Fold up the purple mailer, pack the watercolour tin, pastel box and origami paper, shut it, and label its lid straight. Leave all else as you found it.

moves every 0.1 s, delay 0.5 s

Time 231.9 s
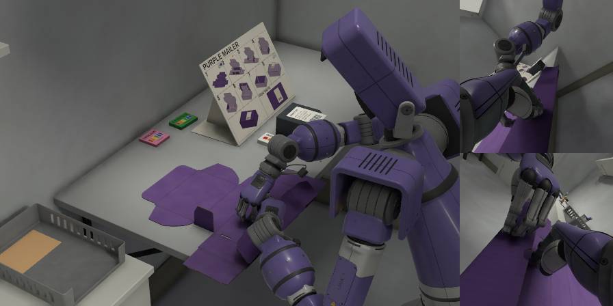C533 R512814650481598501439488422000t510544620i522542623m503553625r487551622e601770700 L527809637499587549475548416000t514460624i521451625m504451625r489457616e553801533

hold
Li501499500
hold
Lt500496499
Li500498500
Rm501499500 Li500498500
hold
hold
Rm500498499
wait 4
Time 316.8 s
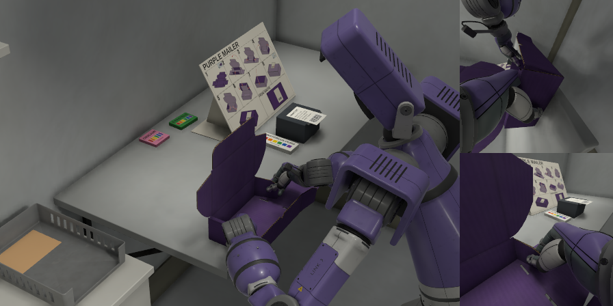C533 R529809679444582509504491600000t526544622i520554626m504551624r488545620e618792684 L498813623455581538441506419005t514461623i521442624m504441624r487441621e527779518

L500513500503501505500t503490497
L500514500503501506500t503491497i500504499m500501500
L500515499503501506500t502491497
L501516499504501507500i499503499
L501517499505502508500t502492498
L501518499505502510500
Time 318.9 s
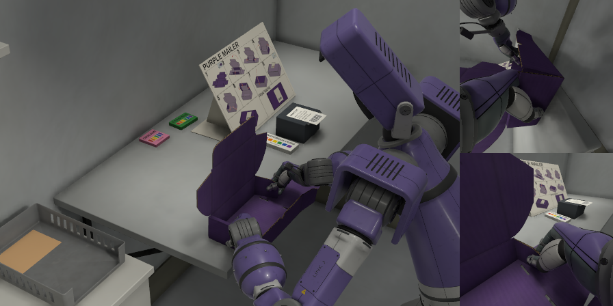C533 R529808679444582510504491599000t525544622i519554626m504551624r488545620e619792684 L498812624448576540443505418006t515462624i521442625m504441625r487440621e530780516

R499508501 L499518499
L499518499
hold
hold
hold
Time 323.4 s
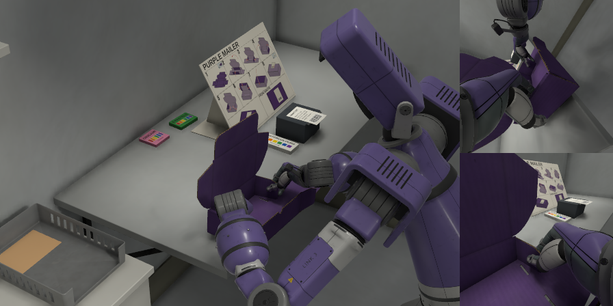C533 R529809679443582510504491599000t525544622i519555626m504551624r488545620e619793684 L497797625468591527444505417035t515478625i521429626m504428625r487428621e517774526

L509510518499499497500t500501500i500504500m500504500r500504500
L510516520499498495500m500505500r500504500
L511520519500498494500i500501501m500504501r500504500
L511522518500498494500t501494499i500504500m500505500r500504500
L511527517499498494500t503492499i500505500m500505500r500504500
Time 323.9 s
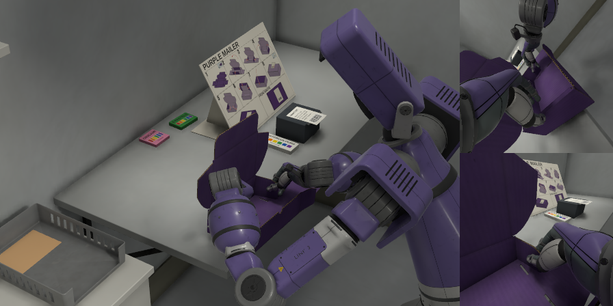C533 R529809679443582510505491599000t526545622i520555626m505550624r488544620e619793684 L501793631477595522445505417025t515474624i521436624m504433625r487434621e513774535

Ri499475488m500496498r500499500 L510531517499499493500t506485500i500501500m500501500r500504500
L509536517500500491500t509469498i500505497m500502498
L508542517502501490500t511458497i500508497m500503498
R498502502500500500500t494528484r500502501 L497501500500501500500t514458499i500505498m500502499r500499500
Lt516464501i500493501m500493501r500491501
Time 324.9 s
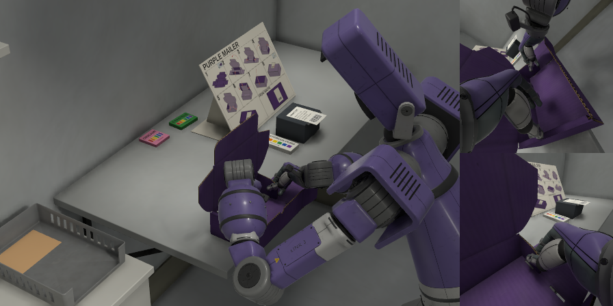C533 R529809681443581512506489599000t527545622i520555626m505549623r488545621e619793684 L506798640479597511453500412019t514473623i521442623m504438624r487436622e512777547

hold
L502501503501499498500t500494500i500502500m500502500r500502500
L504502507501499497500t500489500i500508500m500508500r500508500
L505502508501499496500t500486500i500512500m500511500r500512500
L505503508501499496500t500488500i500512500m500511500r500512500
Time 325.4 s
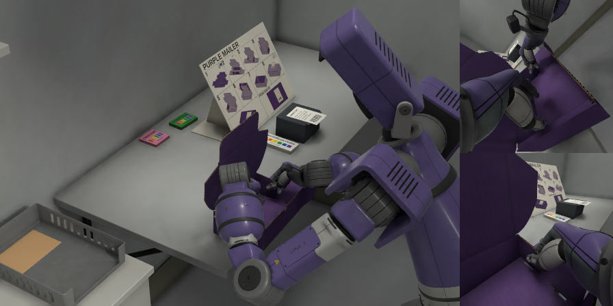C533 R529809680443581512506489599000t527545622i520555626m505549623r488544620e619793684 L507798640481597515452504413048t515485625i521421625m504421625r487421621e513778546

L505505508501499496500t500496500i500511500m500511500r500511500
L505508508501499496500t500496500i500505500m500506500r500505500
L505512507501499497500t500496500i500505500m500505500r500505500
L504516506501499497500t500495500i500505500m500505500r500505500
L504518506501499497500t500495500i500505500
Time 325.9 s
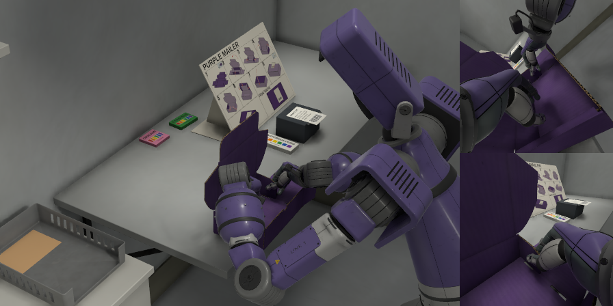C533 R529809680443581512506489599000t527545622i520555626m505549623r488544620e619793684 L509799643486598516453508412024t515471625i521433625m504432625r487432621e514780548

L504519505501499497500t500494500i500506500m500505500r500505500
L503520504t500494500i500506500m500505500r500505500
L501520503t500494500i500506500m500505500r500505500
L501521501t500497499i500503499m500503500r500504500
Rt497521489i500480491m500498499 L500520500t501489496i499506497m500502499r500503500
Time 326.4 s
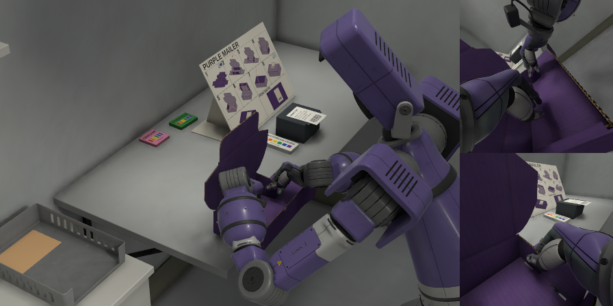C533 R529809680443581512506489599000t527545622i520555626m505549623r488544620e619793684 L512807647493598517456512411007t515464625i521443626m504442625r487442621e517783550

Rt498508497i500493498m500499500 L500516499t503477490i499513494m501505497
Rt500499500i501501500m500500499r500501500 L500516500t505467483i498520491m501509495
Ri501501500m500501500r500502500 L501515501499500499500t505467482i498522490
Rt499499500i500502500m500502500r500503500
Rt499498500i500502500m500503500r500503500 Li498517491
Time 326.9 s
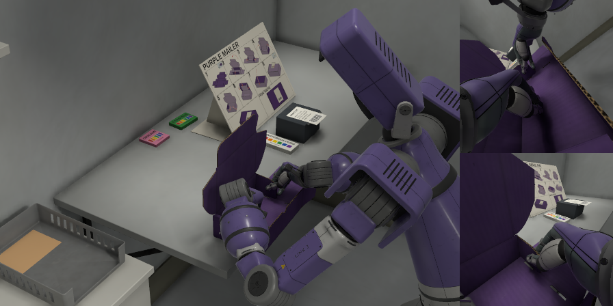C533 R529809680443581512506489599000t527545622i519555626m505550624r488544620e619792684 L512814648493598519456514411000t515458624i521448625m504448625r487448622e520786550

Rt497494500i500505499m500507500r499508501 Li498517491
Rt493486501i501512499m500514501r499519502
Rt491481502i501517498m500514501r499523502 L499514498
Rt492486501i502515498m500513501r500517501
Rt495492501i501504500m499509501
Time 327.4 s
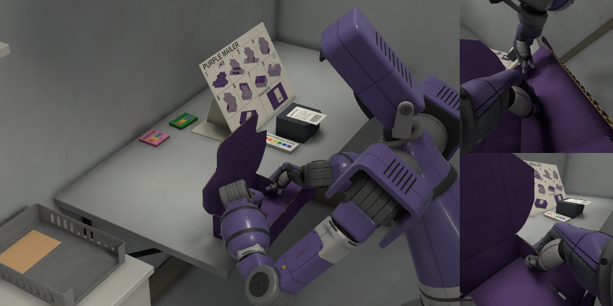C533 R529810680443581511506490599000t527542623i520559626m505552624r488547619e619793683 L513814648494598519457515411000t512453623i521452624m504448625r487449622e520786550

Rt497497500i500498501m499506501 Lt506476488i498513494m500508496
R499499500t498497500i500497501m500504500r500503500 Lt504485493i500507497m500504498
R504492499t499497500m500502500 Lt503494497i500502499m500502499
R510484498t499497500i500501500r500503500 Lt501503500i499497501m500499500
R514480497m500501500 Li500497501
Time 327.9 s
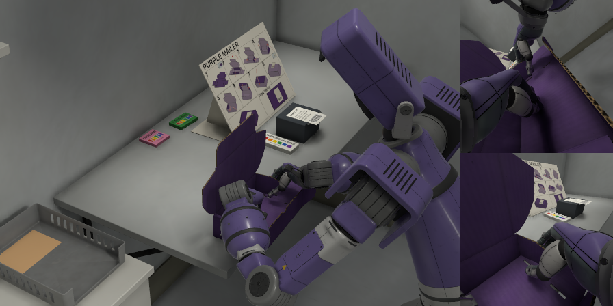C533 R529810680443581511505490599036t517523624i521576625m504572625r487572622e619793683 L512814649494598520457515411000t512452622i521453624m504448625r487449622e520786550

R513482498
R507489499t500499500 Li501497502m500500501
R502496500 Lt501500500
hold
hold
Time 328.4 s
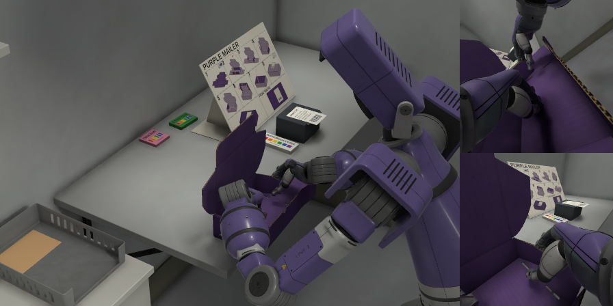C533 R534803679443581511505490599041t515519624i521576625m504575625r487575622e620792684 L512814649494598520457515411000t512454622i522453624m503446625r487449622e520786550

Li502496501m500501499
Lt501500499
R498500501500500499500t500499500i500501500m500501500r500501500
R496496512498495496500e501489513 Li501496502m500501500
R493491526496489492500t500498500r500502500e505479525 Lt501500500
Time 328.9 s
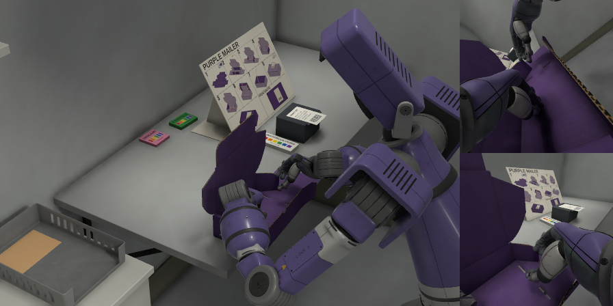C533 R535801679443581511505490599042t515519624i521575625m504576625r487575622e621792685 L512814649494598520457515411000t511455622i522453624m503446626r487449622e520786550

R493488533494486490500i500501500m500501500e508474529 Lm501502500
R493489531493485490500t500498500i500501500m500501500r500502500
R493491528492484491500i500501500m500501500
R492493526492483493500i500501500m500501500 Lm500501499
R493496522491484495500t500498500i500502500m500502500r500502500
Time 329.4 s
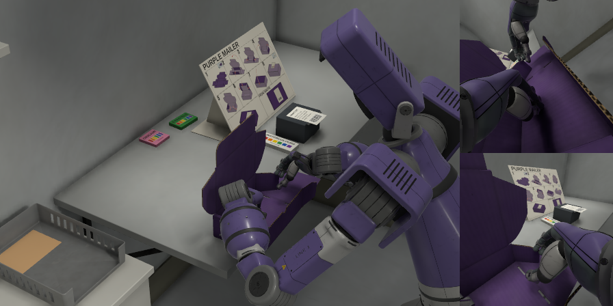C533 R534799683447585505498492600044t515518624i521576625m504576625r487576622e621788690 L512814649494598520457515411000t511456621i522453624m503446626r487449622e520786550

R493498519491484496500
R494502515490484499500t500498500i500502500m500502500r500502500 Lm500502499
R494504512489484501500
R495506508489485504500t500497500i500503500m500502500r500502500
R495508505489487507500t500499500i500501500m500501500
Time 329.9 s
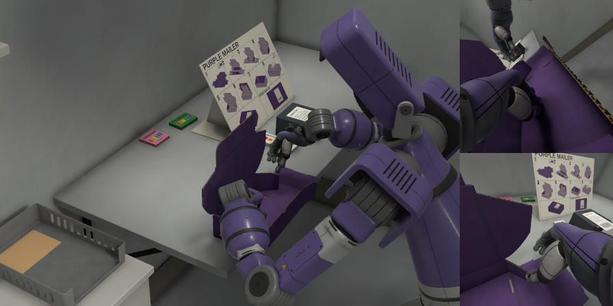C533 R531795696462590479469509595047t515516624i521578625m504578625r487579622e626776701 L512814649494598520457515411000t511456622i522454624m504447626r487449622e520786550

R496510502490488509500t500497500i500503500m500503500r500503500
R496510501490490512500t500499500i500501500m500501500r500501500
R495509502491493515500t500496500i500504500m500504500r500504500
R495509503492496517500t500499500i500501500m500501500r500501500e516507493 Lt501500500
R495509504494499517500t500496500i500503500m500503500r500503500e515509490
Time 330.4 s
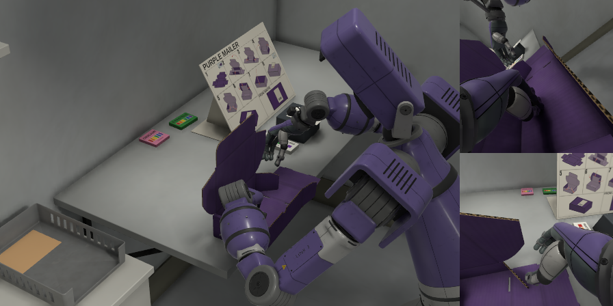C533 R528798701468581451441524577053t515513624i521581625m504581625r487582622e631772703 L512814649494598520457515411000t511456622i522453624m503447625r487449622e520786550

R494511505496502518500t500499500i500501500m500501500r500501500e513514487 Li502495502
R493514503497505518500t500498500i500502500m500502500r500502500e511519482
R493518500498507518500
R494515491497504514500
R495513480496498510500m500501500
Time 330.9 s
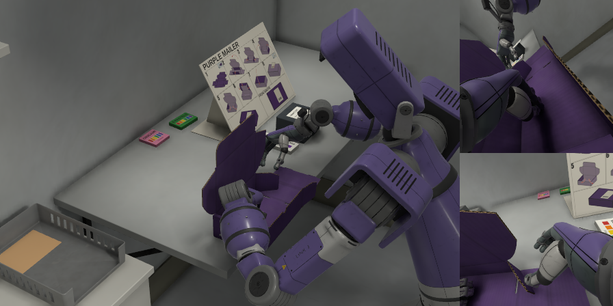C533 R525801702453563438429515568061t515509624i521585625m504585625r487585622e638776700 L512814649494598520457515411000t511456622i522453624m503447625r487449622e520786550

R494508473495492506500 Lt501499500
R493505471494488504500t501502500i500498500m500498500r500498500
R493502474495487502500t501504500m500499500
R493501480496490501500t501510500i500494500m500497500r500495500
R493501485498493500500t501520498i500489499m500494499
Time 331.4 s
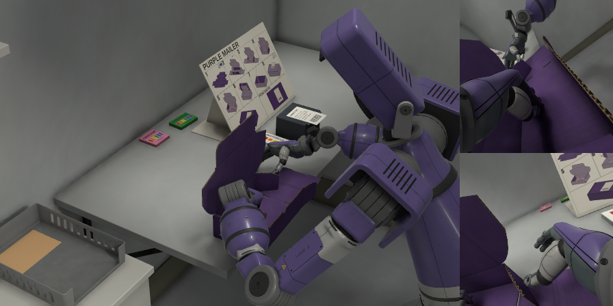C533 R522807697437545436429501570063t515508624i521586625m504586625r487586622e642785691 L512814649494598520457515411000t511456622i523454624m503447625r487449622e520786550

R492501486498494499500t502526495i499485498m500490498r500495500
R493500489499495499500t502525494i499485498m500489499
R494501491499496500500t500491502i500501501m500500501
R494501494500498500500m500500502r500496500
R494501494500499499500t499482504i501505502m500498501r500494500
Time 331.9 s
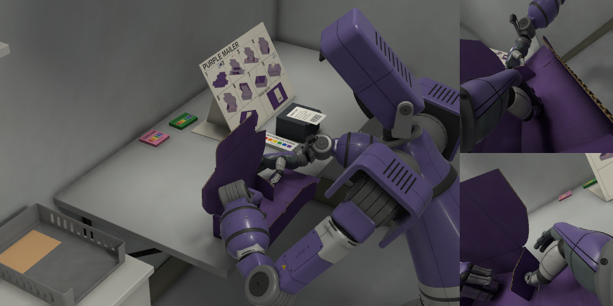C533 R519808685448539424418503557048t515518624i521579625m504583625r487582622e636788688 L512814649494598520457515411000t511456622i523454624m503447625r487449622e520786550

R494500494500499499500t500491501i501500500
R495500494t500498500i500498500m500498500r500499500
R495500495500499500500t501503500i500497500r500495500
R494500496t501512498i500495499m500498499r500493500
R494501497500499500500
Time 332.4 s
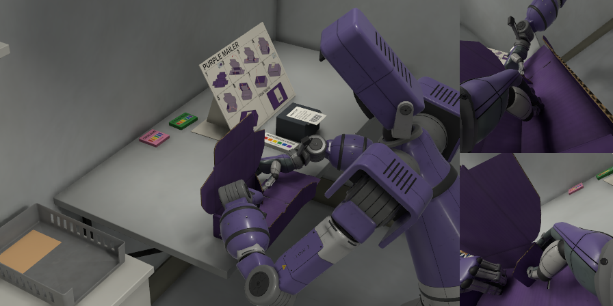C533 R516808680454538420415504552041t515518625i521574626m504574626r487575622e632789688 L512814649494598520457515411000t511456622i523454624m503447625r487449622e520786550

R494501498i500497499m500498499
R494501499t500505499i500498500r500498500
R494500499m500499500
R495500498t500504500i500498500m500498500
R496501498t501505499i500498499m500498500r500499500
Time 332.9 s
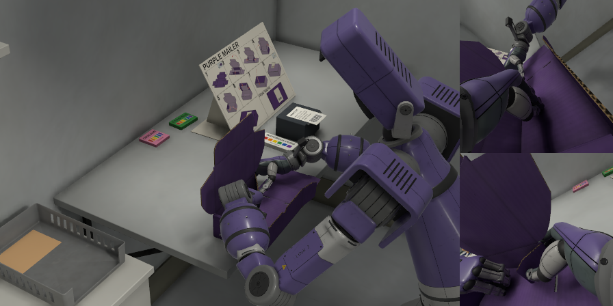C533 R514808678455538419414504550031t515524624i521569625m504572625r487568622e629789688 L512814649494598520457515411000t511456622i523454624m503447625r487449622e520786550

Rt501506499i500497499m500497500r500498500
Rt501506499i500496500m500497500
R499500501t501506499r500498500
Rt501507499i499496500m500497500r500498500
Rt501508498i499495499m500496499r500497500
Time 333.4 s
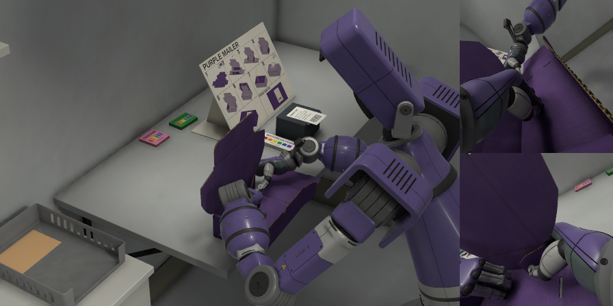C533 R512808677455538419414504550023t515529623i521566624m504569624r487566622e627790687 L512814649494598520457515411000t511456622i523454624m503447625r487449622e520786550

Rt501508498i500495499m500496500r500497500
Rt501509497i500495498m500496499r500497500
Ri500496499
R500501501t500503499i500499500m500500499r500501500
R502501502t500499500i499500500m500502500
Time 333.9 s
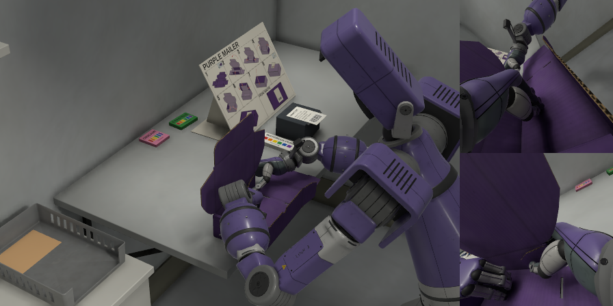C533 R512808677455538419414504550010t516537622i520559624m504564624r487562622e627790687 L512814649494598520457515411000t511456622i523454624m503447625r487449622e520786550

R504501503i500501500m500503501r500502500
R505501504i500499500m500501501r500501500
R505501503500501500500i500499499m500501500
R504501503t500499500i500499499m500502500r500501500
R505501504t500492501i500505499m500508500r500508499
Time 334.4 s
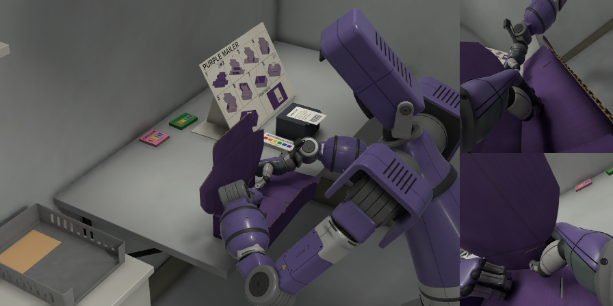C533 R512808677455538419414504550009t516537622i520560624m504562623r487561622e628790687 L512814649494598520457515411000t511456622i523454624m503447625r487449622e520786550

R506500504i500502500m500503501r500506499
R507500507500501500500t499487501i500507500m500507501r501510499
R507500510500503500500t499490501m500502500r500503500
R510500517501506500500t499485501i500511500m500507500r500506500
R512499523502509500500t500496501i500503501m500502501r500501500
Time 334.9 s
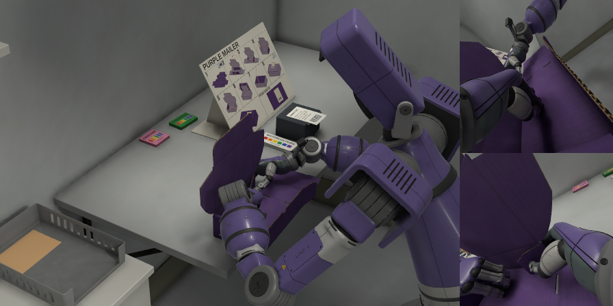C533 R515808679454538420414504551017t516533623i521565625m504567624r487566622e630789688 L512814649494598520457515411000t511456622i523453624m503447625r487449622e520786550

R515497530504512500500t500496500i500506500m500507500r500506500
R516495535505515499500t500497500i500505500m500507500r500507500
R511496526504511499500
R504498512
R500500501500501500500
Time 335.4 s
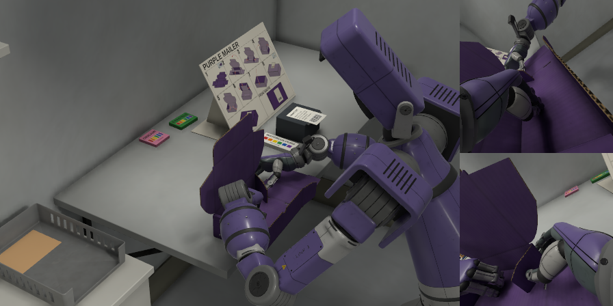C533 R520807688446540426420503560044t515516624i521576625m504575625r487575621e636788689 L512814649494598520457515411000t511456622i523454624m503447625r487449622e520786550

R499500500
hold
R500500500t500499500i500501500
R515493499
R535484498m500501500r500501500
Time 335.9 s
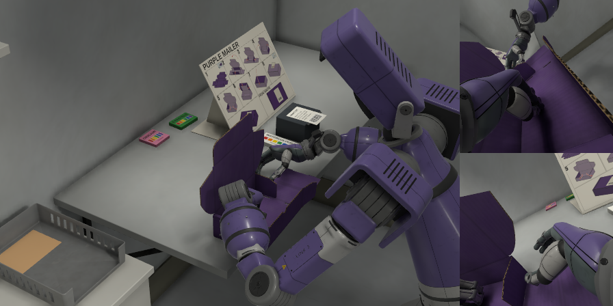C533 R524806696437544435428500570053t515513624i521581625m504581625r487582621e643784690 L512814649494598520457515411000t511456622i523454624m503447625r487449622e520786550

R548480496501498500500t500499500i500501500
R551483494501496500500t500498500m500502500r500502500
R550490492502494499500i500502500
R551496492504492499500
R552501489505490499500t500498500i500502500m500502500r500502500
R550504486505488500500
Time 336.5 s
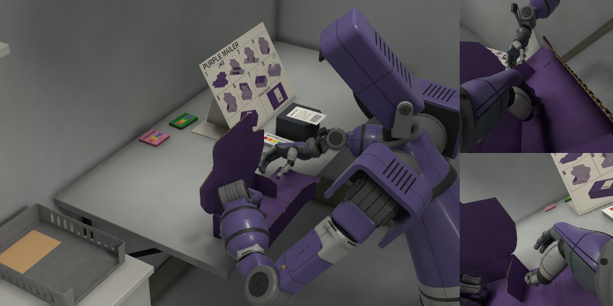C533 R537800696438544435428500569055t515512624i521582625m504582625r487583621e656777692 L512814649494598520457515411000t511456622i523454624m503447625r487449622e520786550

R549507482505489500500i500501500
R548510479504491500500i500501500m500501500
R545514477502494499500 Li501495502
R538515476 Lt502499500
R520513474500498500500
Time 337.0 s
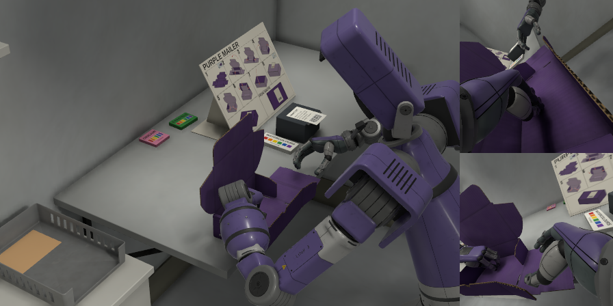C533 R564799690448550431419496558060t515509624i521584625m504585625r487585621e677769681 L512814649494598520457515411000t511456622i523454624m503447625r487449622e520786550

R500510470e506499485
R487508467e502499496
R481507467
R478505479 Lt501499500
R475503495
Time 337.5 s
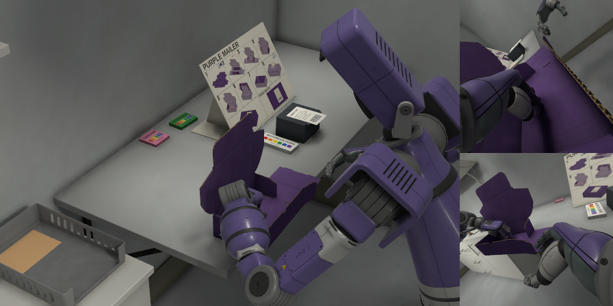C533 R584804679454553429414494551062t515509624i521585625m504585625r487585621e688770661 L512814649494598520457515411000t511456622i522453624m503447625r487449622e520786550

R474501511499500500500
R473499521498500499500
R471498522496500499500
R468498519494500500500t500498500i500501500m500501500r500502500
R466499511493500501500m500502500
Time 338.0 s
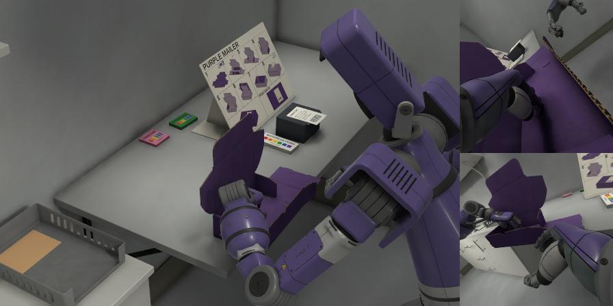C533 R574808665455553428414494550062t515509624i521585625m504585625r487585621e686772664 L512814649494598520457515411000t511456622i522453625m503447625r487449622e520786550

R465500504493500502500t501500500i500500501m500502500r500500501
R468500496494501503500i500501500m500500501r500499500
R473500491495501503500t500502500i500499500m500498500r500498500
R480501489497500502500t500503500m500499500r500497500
R486501490498500501500t500510500i500494500m500497500r500495500
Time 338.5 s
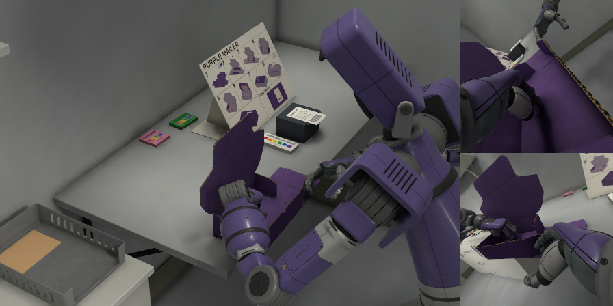C533 R559807674455547424413499550062t515508624i521584625m504586625r487587621e672778677 L512814649494598520457515411000t511456622i522453624m503447625r487449622e520786550

R489501490t501521498i500489499m500494499 Lt501500499
R490500491t502528495i500484498m500491499r500494500
R492500492t502525493i500483497m500489498r500496500 Li502495502
R494500493t500494501i501503501m500500501r500499500
R493500493t500494501i500505501m500502501r500496500 Lt501499500
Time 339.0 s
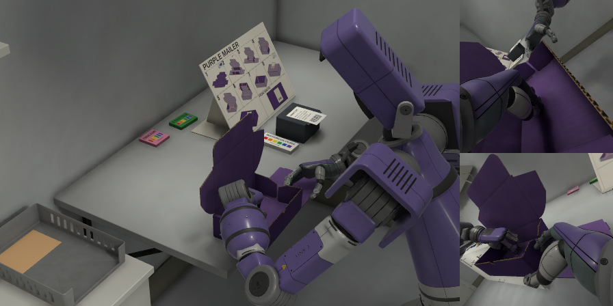C533 R547806670454539420413499550059t515510624i521582625m504585625r487584622e662785678 L512814649494598520457515411000t511456622i522453624m503447625r487449622e520786550

R493500493t501499501i500502501m500502501r500492500
R495501493t501505500i500496500m500498500r500492500
R497501493
R497501494t500506499i500497500m500498500r500497500
R497500493t500508499i500496500m500497500r500497500
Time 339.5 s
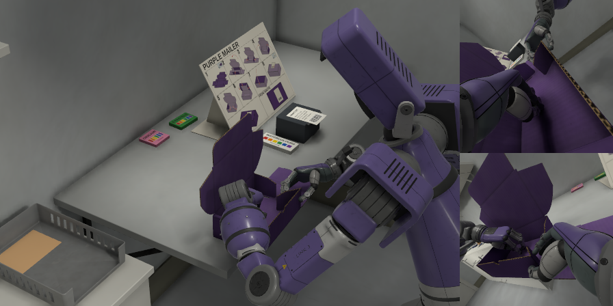C533 R544806666454539420413499550034t515524623i521570625m504576625r487578622e660787678 L512814649494598520457515411000t511457621i522454624m503447625r487449622e520786550

R498500494t500508498i500496499
R499501494t501509498i500495499m500497499r500498500
R499501494t502510498i500495499m500497499r500498500
R499501494t502509498m500497499
R499500495t502510498i500496499m500497500r500498500
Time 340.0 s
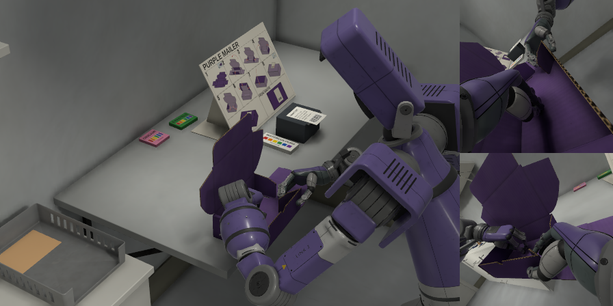C533 R542806662453538420413499550031t515525624i521568625m504575625r487569622e659788677 L512814649494598520457515411000t511457622i522454624m503447625r487449622e520786550

R499500496t501510498i500496499m500497500r500498500
Rt501510498i500496499m500497500
Rt502511497i500495499m500497499r500498500
Rt502511496i500495499m500496499r500498500
Rt502513496i500495499r500497500
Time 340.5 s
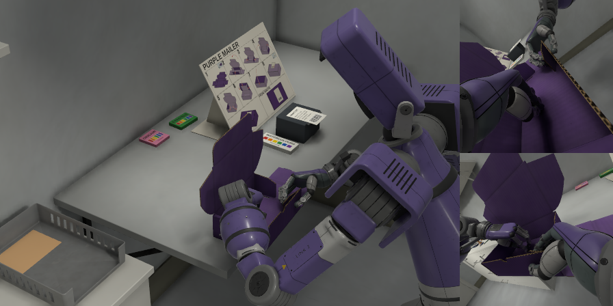C533 R542806659453539420413499550018t515533622i521561624m504570624r487566621e659788676 L512814649494598520457515411000t511457622i522454624m503447625r487449622e520786550

Rt502514496i500495499m500497500
Rt502515495i500494498m500497500r500498500
Rt503517494i499492498m500497500r500498500
Rt502516495
R498500502t501506498i500497499m500501500r501500500
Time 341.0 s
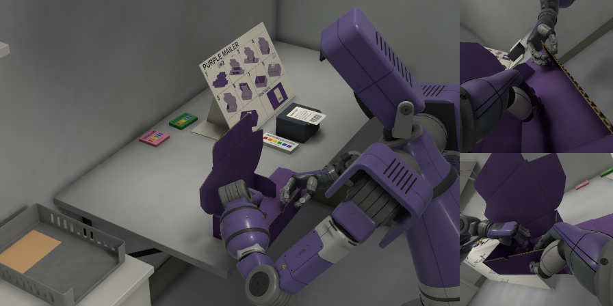C533 R542807658454539420413499550010t515536622i521557623m504565623r487562621e660788676 L512814649494598520457515411000t511457622i522454624m503447625r487449622e520786550

R498501505t500501500i501500500m500501500r500501500
R498501507t500500499m500502500r500502500
R498500508t500502499m500501500r499500500
R499500509t500503499i500500499m500501500r500501500
R499500510t500504499i500501499m500502500r500502500
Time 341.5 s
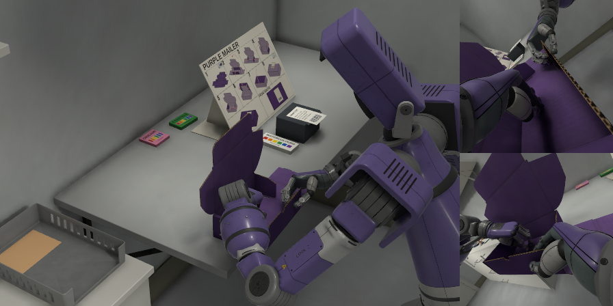C533 R542806658454538420413499550008t515536623i520557624m504561623r488560621e660788676 L512814649494598520457515411000t511457622i522454624m503447625r487449622e520786550

R499501510t499497499i500510500m500508501r500509500
R500500510t499501499i499508501m500503501r500505500
R502500512t499497499i499513501m500507501r500508500
R505501514i499510501m500503501r500504500
R510500518t499492500i500513500m500509501r500508500
